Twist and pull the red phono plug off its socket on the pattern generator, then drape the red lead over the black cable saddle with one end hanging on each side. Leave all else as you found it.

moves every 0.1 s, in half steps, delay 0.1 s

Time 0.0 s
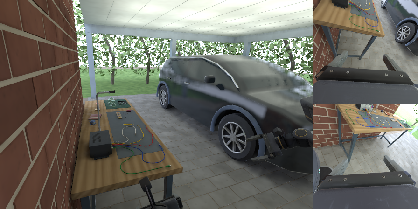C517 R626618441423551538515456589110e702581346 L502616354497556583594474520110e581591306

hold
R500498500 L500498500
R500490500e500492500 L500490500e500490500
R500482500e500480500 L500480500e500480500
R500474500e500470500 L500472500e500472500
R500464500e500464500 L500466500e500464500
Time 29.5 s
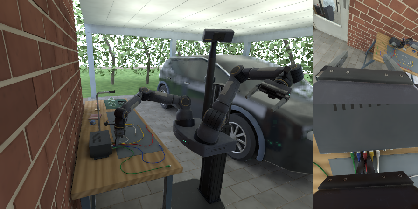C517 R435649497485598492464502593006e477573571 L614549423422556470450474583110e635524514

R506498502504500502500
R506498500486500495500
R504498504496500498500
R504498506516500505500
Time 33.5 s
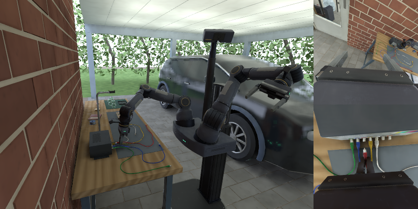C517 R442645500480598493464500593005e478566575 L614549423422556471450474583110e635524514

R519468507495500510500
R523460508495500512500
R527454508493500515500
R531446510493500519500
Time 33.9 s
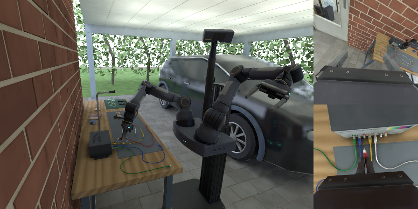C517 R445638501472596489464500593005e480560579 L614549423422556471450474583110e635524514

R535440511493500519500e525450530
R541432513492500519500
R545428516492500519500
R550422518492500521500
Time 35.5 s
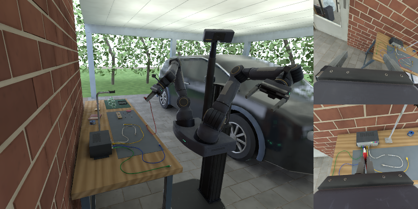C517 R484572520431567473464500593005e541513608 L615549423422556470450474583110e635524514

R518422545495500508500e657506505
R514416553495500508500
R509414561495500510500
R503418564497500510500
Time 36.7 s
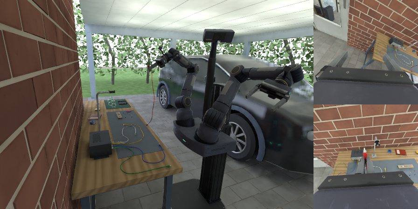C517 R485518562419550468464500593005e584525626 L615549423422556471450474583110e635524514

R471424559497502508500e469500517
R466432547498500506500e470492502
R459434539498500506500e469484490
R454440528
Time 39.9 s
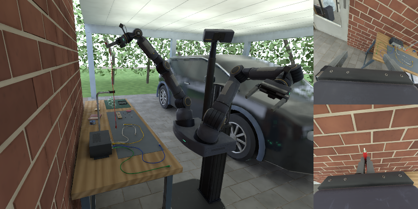C517 R414486541415541467464500593005e514520579 L615549423422556470450474583110e635524514

hold
hold
hold
hold
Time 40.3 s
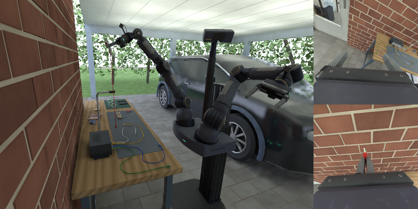C517 R414486541415541467464500593005e514520579 L615549423422556470450474583110e635524514

hold
hold
hold
R497500510
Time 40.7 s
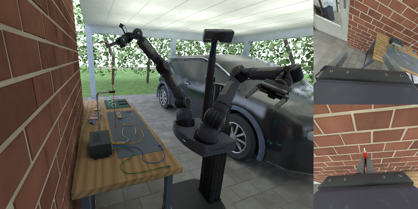C517 R414486541415541467464500593005e514520579 L615549423422556470450474583110e635524514

R490502525
R478508546498500500500
R467512567496502498500
R461514587492504497500
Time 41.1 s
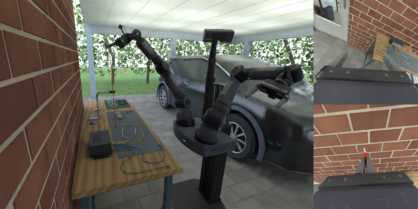C517 R410488550415541467464501593005e512521582 L615549423422556471450474583110e635524514

R458520596485508493500e454534508
R460526600477512492500e459530519
R460534602473514490500e471526537
R464536599473514490500e480522548
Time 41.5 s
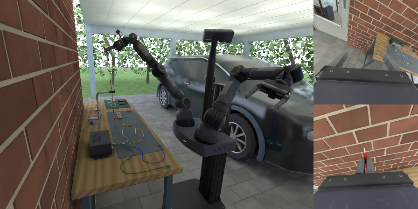C517 R402493568415541467471515594005e505526585 L614549423422556471450474583110e635524514

R464544593471514488500e480522548
R463552591471516486500e480526548
R465558587473516486500e484528553
R470566579473514486500e502522578
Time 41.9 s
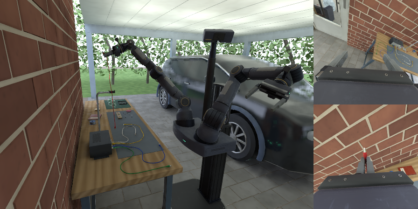C517 R394504591415541467484539591005e500533598 L615549423422556471450474583110e635524514

R476572570473514484500e513520587
R481582568472516482500e517522587
R483588560472516482500e515528579
R484594553473516484500e518530571
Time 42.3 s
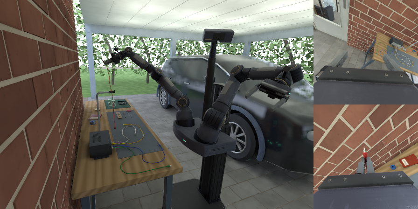C517 R390519604416544468498556583005e503536612 L615549423422556471450474583110e635524514

R486602547470516482500e516534567
R491604539470518482500e517534563
R494606529470518482500e519532557
R497606518472518482500e518534551
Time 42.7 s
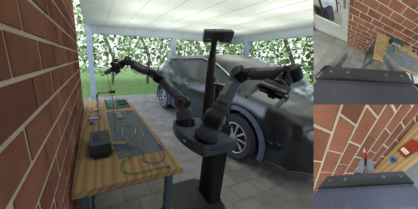C517 R387544614418548469517573566005e508545629 L615549423422556470450474583110e635524514

R501604510472518482500e516530543
R504606504470518482500e519522537
R508606499470520482500
R509604493472520482500
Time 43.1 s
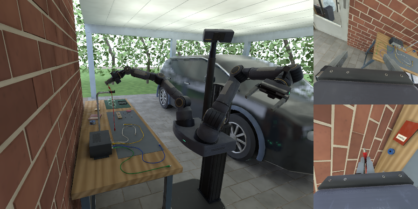C517 R387566615419551469535582545005e511550637 L614549423422556470450474583110e635524514

R509606491472520482500
R509602487473520484500e504530522
R513598483473520484500e501528518
R516596475472520482500e499514508
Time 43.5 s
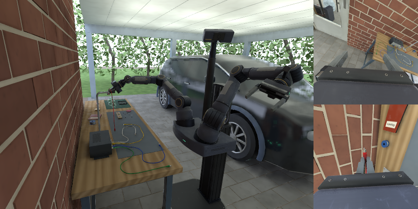C517 R389586613421554470548584524005e512553640 L615549423422556470450474583110e635524514

R519592466472520482500e496500498
R520592456472520482500e491494489
R522588450475522484500e486488481
R525584442475522484500e482480471
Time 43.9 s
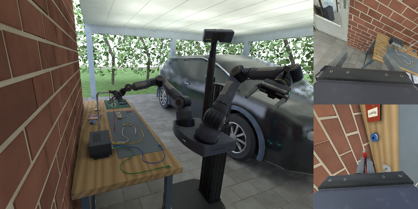C517 R392606606423557470560580499005e512555640 L615549423422556470450474583110e635524514

R529582435472522482500
R529576433474522482500
R530572425475522484500
R533568417475524484500
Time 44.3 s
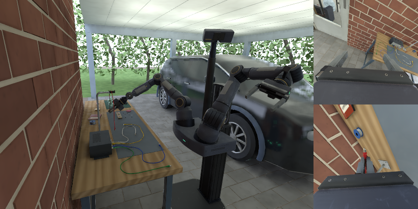C517 R398626590426560471567568470005e504548629 L615549423423556470450474583110e635524514

R535560417475524484500
R535550419477522484500e465464392
R532538427481520486500
R525524444485514489500
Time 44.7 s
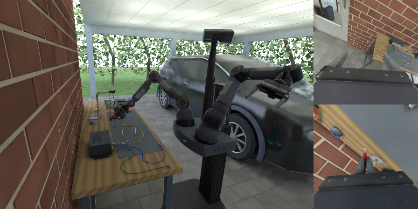C517 R405636572428563472567554449005e496541607 L614549423423556470450474583110e635524514

R517516466491510493500
R509508485
R503502494
hold
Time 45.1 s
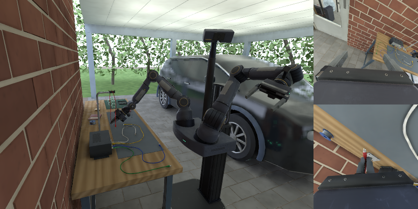C517 R407639568429564473566549444005e495540602 L615549423422556470450474583110e635524514

hold
R500498500
hold
hold
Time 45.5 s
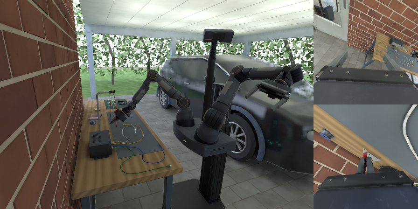C517 R407639567429564472566549444005e495540602 L615549423422556470450474583110e635524514

R500498498
hold
hold
hold
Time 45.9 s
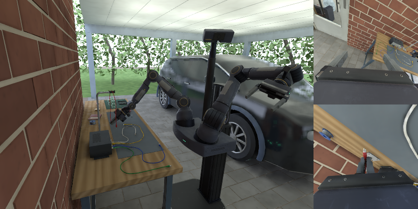C517 R407639567429564472566549444005e495540601 L615549423422556470450474583110e635524514

hold
hold
hold
R502498500500500500540
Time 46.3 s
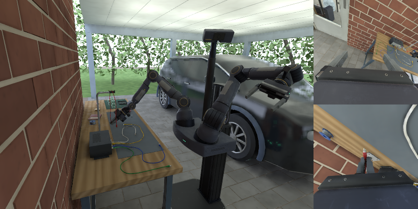C517 R407639567429564472566549444005e495540602 L615549423422556470450474583110e635524514

R502498500500500500540
R500500500500500500540
R500500500500500500540
R502498500500500500530
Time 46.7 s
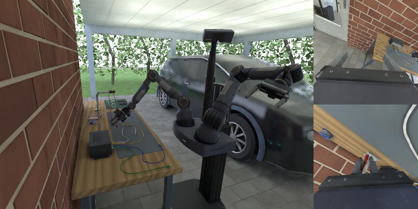C517 R407639567429564472566549444035e495540602 L615549423422556470450474583110e635524514

R502498500
hold
hold
hold
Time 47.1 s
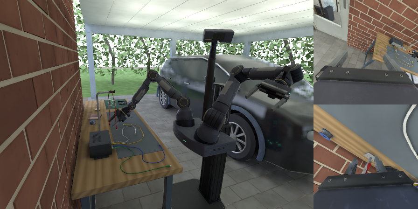C517 R407639567429564472566549444050e495540602 L615549423422556470450474583110e635524514

hold
hold
hold
R502496502
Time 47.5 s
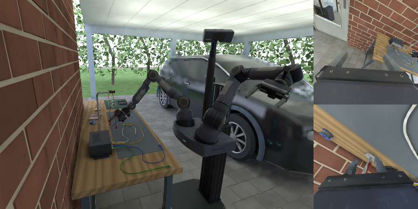C517 R407639567429564472566549444050e495540602 L615549423422556470450474583110e635524514

R510490505
R521482510
R536466517
R548452524
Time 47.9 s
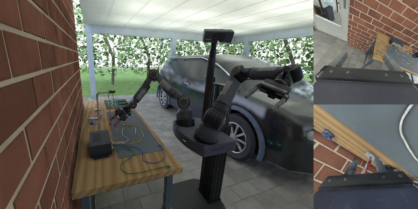C517 R410636569429564473566549444050e497538603 L614549423423556470450474583110e635524514

R559444531
R561444533
R561444531
R554450526
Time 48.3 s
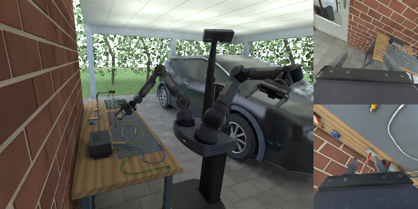C517 R423623576428564473566550444050e513526610 L615549423422556470450474583110e635524514

R540464519
R523478512
R510490505
hold
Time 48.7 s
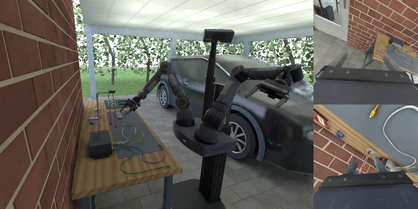C517 R429618579429564473566550444050e521523613 L615549423422556470450474583110e635524514

R500500498
hold
hold
hold
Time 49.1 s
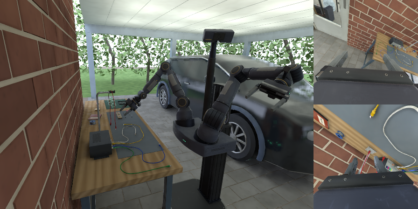C517 R429618579429564472566549444050e521523614 L615549423422556470450474583110e635524514

hold
hold
hold
hold
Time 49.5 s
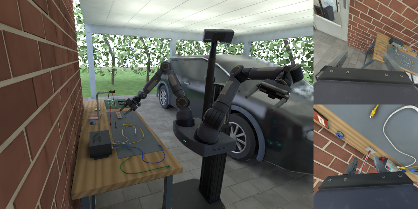C517 R429618579429564472566549444050e521523614 L615549423422556470450474583110e635524514

done
